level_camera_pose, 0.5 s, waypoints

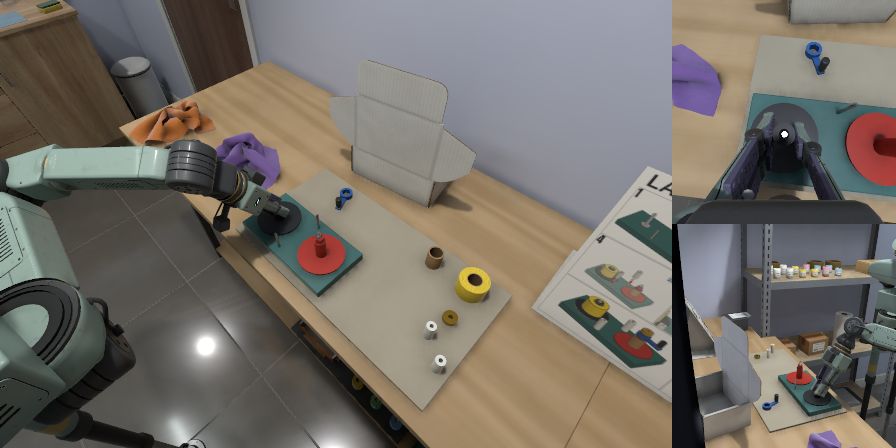R -151 557 505, 35 84 41, 77 -1 -64, 22. Base. Camera 629, -3 77 63, 100 4 0
R462639376535584541577499436022 B500500500

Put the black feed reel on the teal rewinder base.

R462640376535584541577499436037
